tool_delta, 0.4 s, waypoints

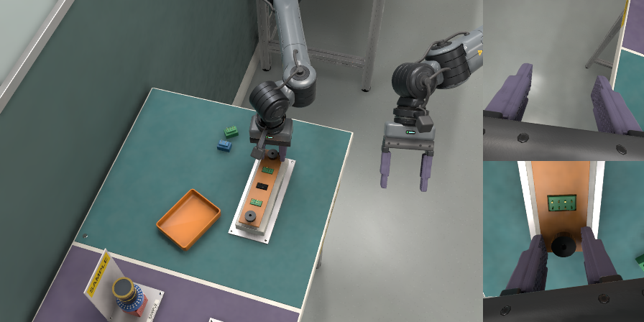R -20 1235 787, 0 100 0, -99 0 17, 40. L 248 1085 606, -11 66 -75, -99 0 14, 68. Base. Camera 1302, -7 85 53, 100 8 0

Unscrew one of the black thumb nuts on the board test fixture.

R500500500500500500476 L500500500 B500500500
